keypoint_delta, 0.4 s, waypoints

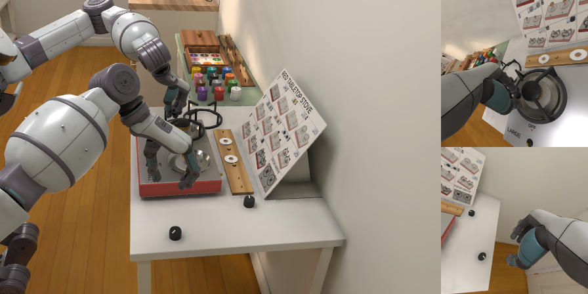R -71 606 811, 0 100 0, 98 0 -18, 43, tips 22 26 153, 33 90 154, 9 89 154. L -117 718 1340, -18 98 1, -63 -11 -77, 0, tips 22 -48 153, 35 -67 155, 8 -67 154. Base. Camera 843, 4 53 84, 100 -8 0

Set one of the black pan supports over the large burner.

R498499500507501499498500500t500501500i500500500 L500507499500500502500500502t500501500i500500500m500499500 B500500500
